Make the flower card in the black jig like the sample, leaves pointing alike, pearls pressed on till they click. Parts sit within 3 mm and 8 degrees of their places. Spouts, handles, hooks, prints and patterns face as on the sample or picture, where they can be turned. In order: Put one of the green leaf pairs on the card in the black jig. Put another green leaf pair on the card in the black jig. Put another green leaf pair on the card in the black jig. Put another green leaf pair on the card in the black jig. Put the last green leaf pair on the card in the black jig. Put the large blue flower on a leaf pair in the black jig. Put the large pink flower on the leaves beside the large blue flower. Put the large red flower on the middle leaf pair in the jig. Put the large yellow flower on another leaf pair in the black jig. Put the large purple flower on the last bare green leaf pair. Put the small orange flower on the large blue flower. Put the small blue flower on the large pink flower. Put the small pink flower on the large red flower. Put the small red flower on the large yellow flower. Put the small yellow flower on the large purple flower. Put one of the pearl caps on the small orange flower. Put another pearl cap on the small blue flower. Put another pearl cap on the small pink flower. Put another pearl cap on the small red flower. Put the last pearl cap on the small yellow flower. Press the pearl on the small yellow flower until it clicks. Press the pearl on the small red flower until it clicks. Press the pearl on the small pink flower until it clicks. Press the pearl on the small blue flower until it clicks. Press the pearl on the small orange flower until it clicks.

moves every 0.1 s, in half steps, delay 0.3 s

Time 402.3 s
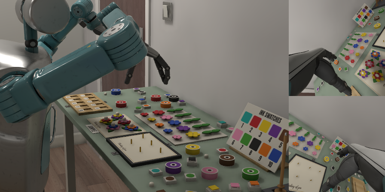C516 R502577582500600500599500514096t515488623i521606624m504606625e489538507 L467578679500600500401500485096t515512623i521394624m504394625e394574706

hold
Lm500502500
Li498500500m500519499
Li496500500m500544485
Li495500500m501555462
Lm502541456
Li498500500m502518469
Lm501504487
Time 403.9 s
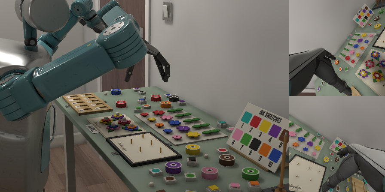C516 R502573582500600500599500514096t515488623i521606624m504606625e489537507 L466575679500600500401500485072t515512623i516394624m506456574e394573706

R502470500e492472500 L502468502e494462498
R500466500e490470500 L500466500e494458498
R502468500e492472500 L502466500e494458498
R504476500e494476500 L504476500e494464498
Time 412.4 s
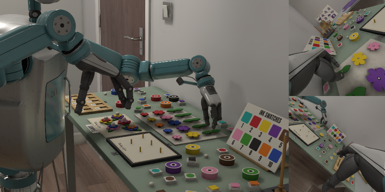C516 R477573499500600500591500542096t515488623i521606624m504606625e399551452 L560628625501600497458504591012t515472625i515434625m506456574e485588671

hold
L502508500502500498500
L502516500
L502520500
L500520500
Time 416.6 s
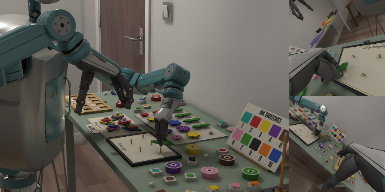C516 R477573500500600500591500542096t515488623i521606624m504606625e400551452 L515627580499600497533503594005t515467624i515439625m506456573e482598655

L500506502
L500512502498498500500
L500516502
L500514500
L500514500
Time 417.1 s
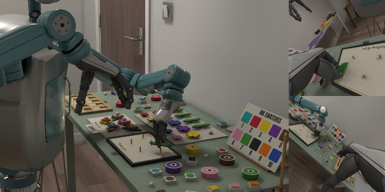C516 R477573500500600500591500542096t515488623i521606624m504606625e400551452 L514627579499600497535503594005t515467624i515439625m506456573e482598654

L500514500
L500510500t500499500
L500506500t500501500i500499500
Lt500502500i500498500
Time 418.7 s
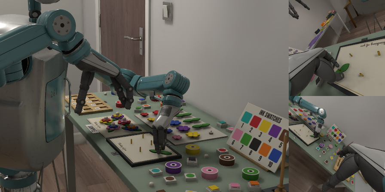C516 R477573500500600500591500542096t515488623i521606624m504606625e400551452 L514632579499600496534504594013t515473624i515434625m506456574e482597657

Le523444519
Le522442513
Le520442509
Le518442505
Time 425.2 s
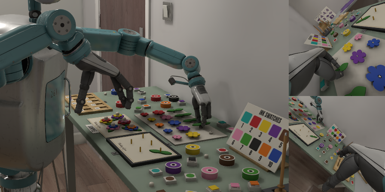C516 R477573500500600500591500542096t515488623i521606624m504606625e400551452 L553631641502600496459504591005t515468625i515439626m507456572e482564691

L444470440500476500500
L434482430500474500500
L431492426498474502500
L429498423498474502500
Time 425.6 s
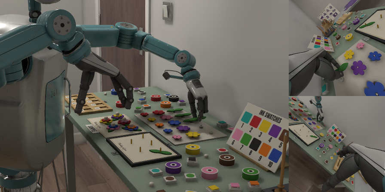C516 R477573500500600500591500542096t515488623i521606624m504606625e400551452 L548623635502600498449503586005t515468625i515439626m507456572e480558695

L427500423500474502500e508498490
L429500421500474500500
L431500422498472500500
L431500422498472500500
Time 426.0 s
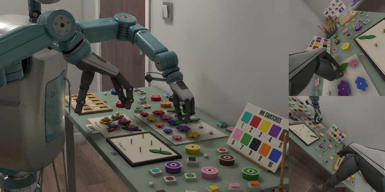C516 R477573500500600500591500542096t515488623i521606624m504606625e400551452 L533622619502600498434503575005t515468625i515439626m507456572e479549696

L431500422498472500500
L431504422500474500500e543524427
L431508422500474500500e545526411
L431516426500474500500e539536401
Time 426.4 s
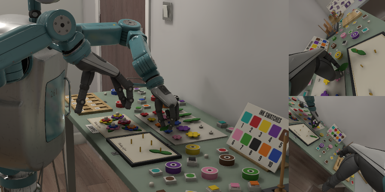C516 R477573500500600500591500542096t515488623i521606624m504606625e400551452 L518622603503600498421503562005t515468625i515439626m507456572e483554690

L436522432500474500500e531540399
L452518448500476500500t501499499e521534413
L467514465500480500500e510526434
R500500500 L483508481500488500500e505514464
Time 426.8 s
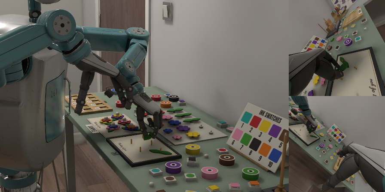C516 R477573499500600500591500542096t515488623i521606624m504606625e400551452 L504624587503600499411504546005t515468625i515439626m507456572e492561673

L494504494t500499500
hold
hold
Lt500498500
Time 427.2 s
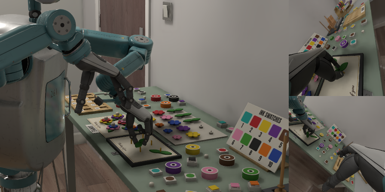C516 R477573499500600500591500542096t515488623i521606624m504606625e400551452 L498627580504600499406504535005t516468624i515439626m507456572e495566659

L500502500500502500500
L500508502500506500500
L500514502i500502499
L500518502
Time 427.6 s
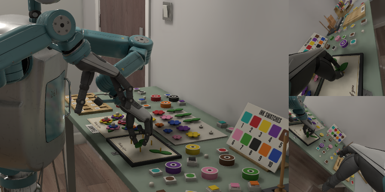C516 R477573499500600500591500542096t515488623i521606624m504606625e399551452 L498627580504600499406504535005t515467625i515439626m507456572e495566658

L500518500
L502516500i500501500
L500512500t500499500
L500508500t500499500i500501500
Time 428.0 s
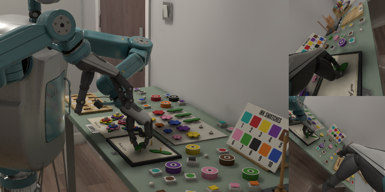C516 R477573499500600500591500542096t515488623i521606624m504606625e399551452 L498630581504600499407504537005t515467625i515439625m507456572e495568659

L500504500t500501500i500499500
Lt500502500i500498500
Lt500503500i500497500
Lt500504500i500497500
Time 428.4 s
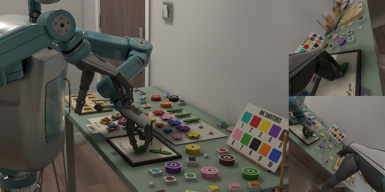C516 R477573499500600500591500542096t515488623i521606624m504606625e399551452 L498632581504600499407504537005t515468625i515439625m507456572e495569659

Lt500505500i500497500
Lt500505500
hold
hold
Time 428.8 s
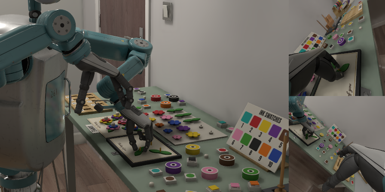C516 R477573499500600500591500542096t515488623i521606624m504606625e399551452 L498632581504600499407504537010t515471625i516436625m507456572e495569659

hold
L500494500
L500486500
L500478500t500499500m500500501
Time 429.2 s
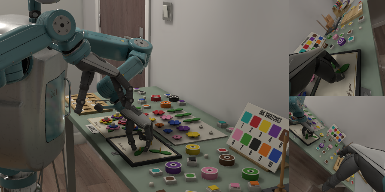C516 R477573499500600500591500542096t515488623i521606624m504606625e399551452 L498632581504600499407504537014t515474625i516435625m507456572e495569659

L502472502500502500500
L510470514500508500500e499470524
L519470531500514500500t500499500i500499500m500500501e494464550
L534474555500518500500e481462583
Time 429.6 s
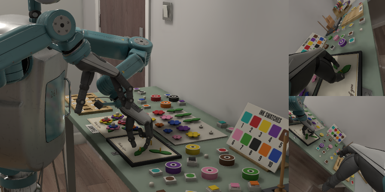C516 R477573499500600500591500542096t515488623i521606624m504606625e399551452 L498629581504600499407504537014t515474625i516435625m507456573e495568660

L547480576500522500500e466462609
L557488590500526500500e452464618
L561494594500526500500e442472612
L565498596500524500500e439474598
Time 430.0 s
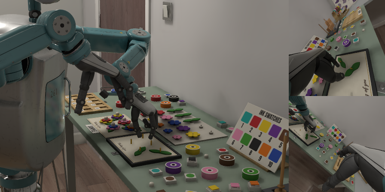C516 R477573499500600500591500542096t515488623i521606624m504606625e399551452 L503623589504600499412504547013t515473625i516434625m507456574e493561670

L563500598500526500500e441470578
L563502598500526502500
L563500596500526500500
L561498594500526500500
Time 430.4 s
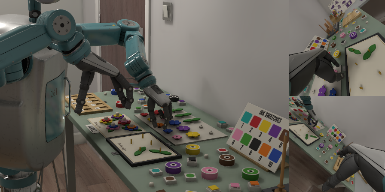C516 R477573500500600500591500542096t515488623i521606624m504606625e399551452 L516622609503600498422504562013t515473625i516434625m507456574e482555692

L561500594500524500500
L561504592500524500500
R500500500 L561512592500526500500
L557520588500526500500
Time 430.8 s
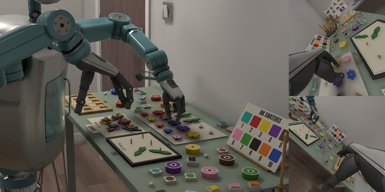C516 R477573499500600500591500542096t515488623i521606624m504606625e399551452 L529622629502600497435504576013t515473625i516434625m507456574e472549703

L553526584500526498500
L544524568500524498500
L530518547500520498500
L515510525500512498500
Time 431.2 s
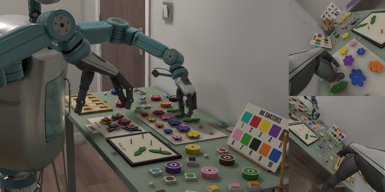C516 R477573500500600500591500542096t515488623i521606624m504606625e399551452 L541625648501600496448504586013t515473625i516434625m507456574e470554704

L506504508
hold
hold
L500510500502500500500
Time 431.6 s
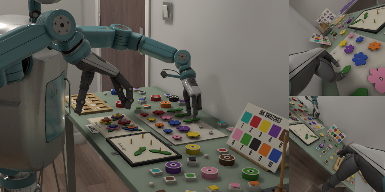C516 R477573499500600500591500542096t515488623i521606624m504606625e399551452 L546628657502600495459505591013t515473625i516434625m507456574e473560702

L500518502504500502500e508498492
L500522502
L500518502
L498514500
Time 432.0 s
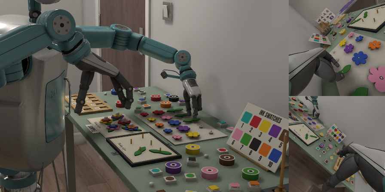C516 R477573499500600500591500542096t515488623i521606624m504606625e399551452 L546629657502600496459504591013t515473625i516434625m507456574e474560701

L500508500
hold
L500502500
hold
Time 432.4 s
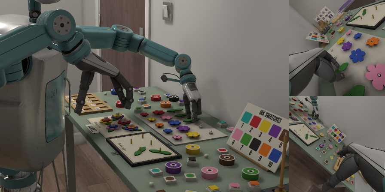C516 R477573500500600500591500542096t515488623i521606624m504606625e399551452 L546633657501600497459503591013t515473625i516434625m507456574e475561700

L500500500t500494500i500505500
hold
Lt500494500i500505500
Lt500494500i500505500
Lt500499500
Lt500499499i500501499
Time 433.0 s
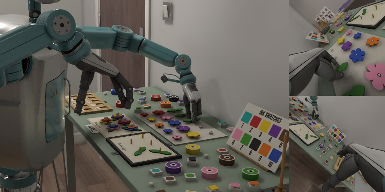C516 R477573499500600500591500542096t515488623i521606624m504606625e399551452 L546633657501600497459503591008t515469625i516437626m507456574e475561700

Li500501499m500500499
hold
hold
L500498500
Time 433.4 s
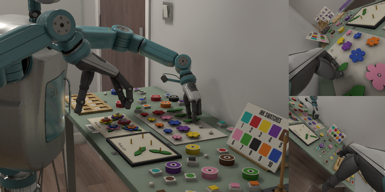C516 R477573499500600500591500542096t515488623i521606624m504606625e399551452 L546633657501600497459503591005t515468625i515439626m507456574e475561700

L500496500
L500494500
L500490500
L500484500
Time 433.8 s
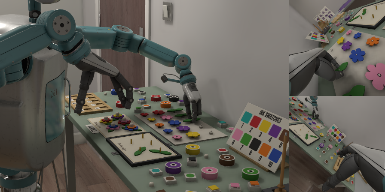C516 R477573499500600500591500542096t515488623i521606624m504606625e399551452 L546633657501600497459503591005t515468624i515439625m507456573e475561700

L498474496500494500500
L492466488500486500500
L485462475500476500500
L475466463500468500500
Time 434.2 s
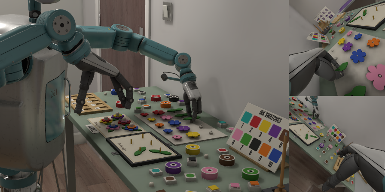C516 R477573499500600500591500542096t515488623i521606624m504606625e399551452 L546631657501600497459503591005t515468624i515439625m507456573e474560700

L468476451500462500500e479456517
L464488445500460500500e492454506
L464496443498462500500e498466500
L464500445498462500500e502490498
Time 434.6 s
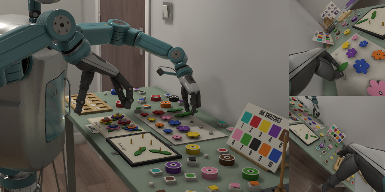C516 R477573499500600500591500542096t515488623i521606624m504606625e399551452 L544624653502600498445503584005t515468624i515439625m507456573e470555704

L464500445500462500500e504502498
L466500445500460500500
L466498443500460500500
L466500443500460500500
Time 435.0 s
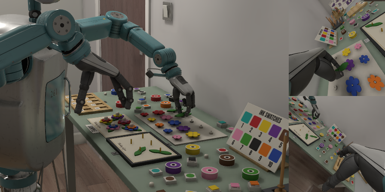C516 R477573499500600500591500542096t515488623i521606624m504606625e399551452 L536622641503600498425503566005t515468624i515439625m507456573e469548705

L466500443498460500500
L466500443498460498500
L464498443500462498500
L464500443500462500500e550510436
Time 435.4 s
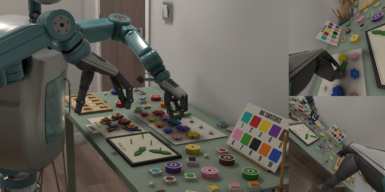C516 R477573499500600500591500542096t515488623i521606624m504606625e400551452 L528622629503600500409503542005t515468624i515439625m507456573e474551702

L464502445500460500500e553506422
L464502445500460500500
L464502443500462500500
L466506443500462500500e541512401
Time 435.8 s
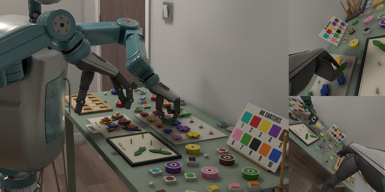C516 R477573499500600500591500542096t515488623i521606624m504606625e400551452 L521622617504600500401504516005t515468624i515439625m507456573e483554691

L466514445500460500500e534516397
L466520449500460500500e523528401
L470522455500464500500e515528412
L479518467500470500500e510510430
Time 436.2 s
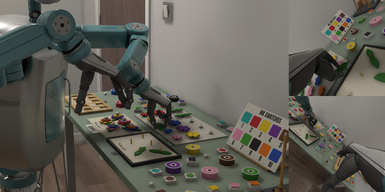C516 R477573500500600500591500542096t515488623i521606624m504606625e400551452 L514623605504600501401504488005t515468624i515439625m507456573e493556672

L489512480502480500500e506496452
L494504492500490500500
hold
hold
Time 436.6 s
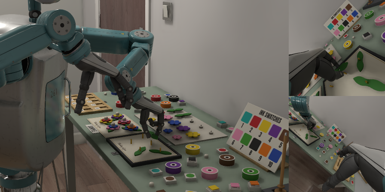C516 R477573499500600500591500542096t515488623i521606624m504606625e399551452 L508627596504600502407504462005t515468624i515439625m507456573e497561654

hold
L500506500
L498512500
L498516502
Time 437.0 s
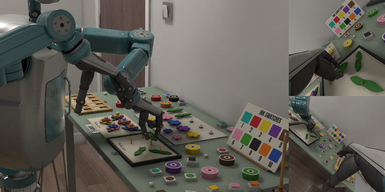C516 R477573500500600500591500542096t515488623i521606624m504606625e399551452 L507627595504600502409504458005t515468624i515439625m507456573e497560651

L500516500
L500514500
L500514500
L500510500t500499500i500501500
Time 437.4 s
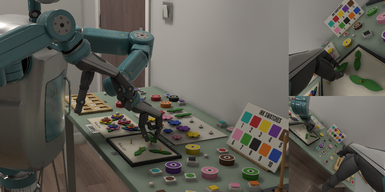C516 R477573499500600500591500542096t515488623i521606624m504606625e399551452 L506629595504600502409504458005t515468624i515439625m507456573e497561651

Lt500501500i500499500
L500502500t500502500i500498500
Lt500502500i500498500
Lt500503500i500497500
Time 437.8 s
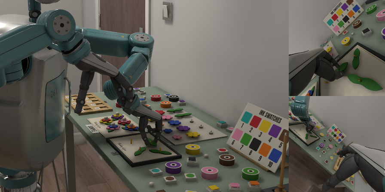C516 R477573499500600500591500542096t515488623i521606624m504606625e399551452 L507632595504600502409504458005t515468624i515439625m507456573e496563651

Lt500504500i500496500
Lt500505500
hold
Lt500503500
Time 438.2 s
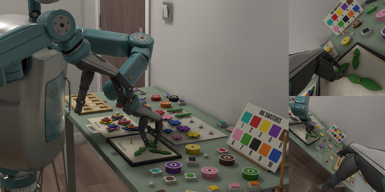C516 R477573499500600500591500542096t515488623i521606624m504606625e399551452 L507632595504600502409504458008t515469624i516437625m507456573e496563651

L500498500
L500492500
L500484500
L500476500t500499500m500500501
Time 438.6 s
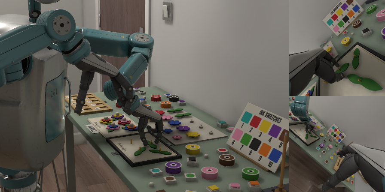C516 R477573499500600500591500542096t515488623i521606624m504606625e399551452 L507632595504600502409504458014t515473624i516434625m507456573e496563651

L502470502500504500500
L506468512500512500500e501468524
L511470526500522500500t500499500
L518476545500530500500
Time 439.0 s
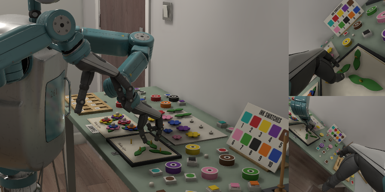C516 R477573499500600500591500542096t515488623i521606624m504606625e399551452 L507629595504600502409504458014t515474624i516434625m507456573e497562652

L524482557500536502500
L528490565500538502500
L530496571500538500500e458474609
L530498571500538500500
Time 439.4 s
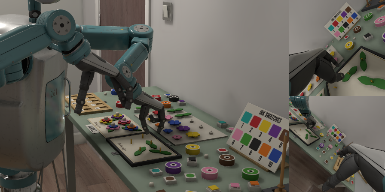C516 R477573499500600500591500542096t515488623i521606624m504606625e399551452 L509623600504600501404504472013t515473624i516434625m507456574e496555661

L530498571500538500500
L530500571500538500500
L530500571498538500500
L530500571500540500500e429488576
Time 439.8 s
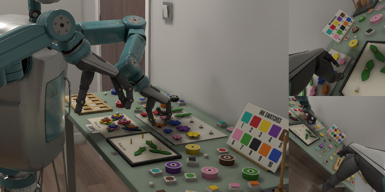C516 R477573499500600500591500542096t515488623i521606624m504606625e399551452 L515622614504600501400504499013t515473624i516434625m507456574e488550683

L530500571500540500500
L530500571500538500500e440502548
L530502571500538500500e445508542
L530500571500540500500e455510530
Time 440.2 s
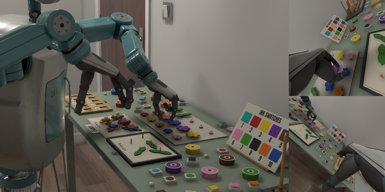C516 R477573500500600500591500542096t515488623i521606624m504606625e399551452 L521622629503600499404503527013t515473624i516434625m507456574e473548702

Re504504500 L532500571500540500500e463510523
L532500569500538500500e480510513
L530502567500538500500
L530506569500538500500
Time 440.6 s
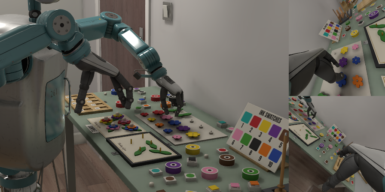C516 R477573500500600500591500542096t515488623i521606624m504606625e399550452 L527622644503600498415503552013t515473624i516434625m507456574e462549711

L528512569500540500500
L526522565500540500500
L526526557500540500500
L521522543500534498500
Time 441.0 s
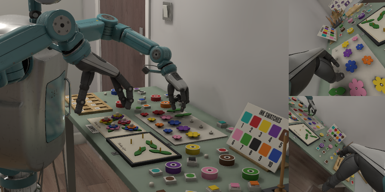C516 R477573499500600500591500542096t515488623i521606624m504606625e400552452 L534622659502600497432503573013t515473624i516434625m507456574e459552713

L513516528500526498500
L506510514
L502504504500504500500
L500500500
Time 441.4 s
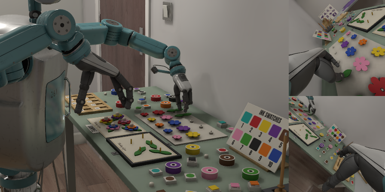C516 R477573499500600500591500542096t515488623i521606624m504606625e400552452 L539627671501600496453504588013t515473624i516434625m507456574e464557709

hold
hold
L500504500
L498512502
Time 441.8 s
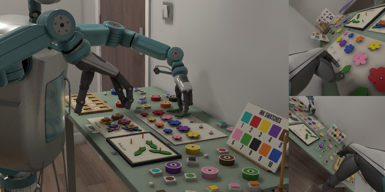C516 R477573499500600500591500542096t515488623i521606624m504606625e400552452 L539628673501600496459504591013t515473624i516434625m507456574e465558708

L498520502502500498500
L500520502
L500516500500500500500
L500510500
L500506500
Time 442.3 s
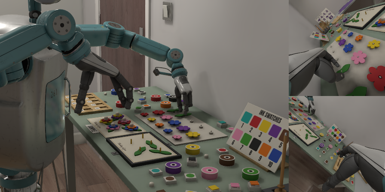C516 R477573499500600500591500542096t515488623i521606624m504606625e400552452 L539630673502600497459504591013t515473624i516434625m507456574e465559708

hold
hold
Lt500497500i500503500
Lt500496500i500505500
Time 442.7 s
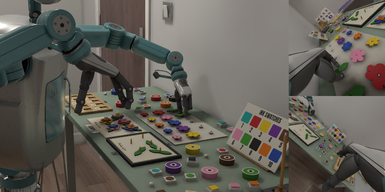C516 R477573499500600500591500542096t515488623i521606624m504606625e400552452 L539633673502600497459504591013t515473624i516434625m507456574e466560708

Lt500496500i500505500
Lt500496500i500505500
Lt500496500i501505500
Lt500496500i501506500
Lt500500499i500502499
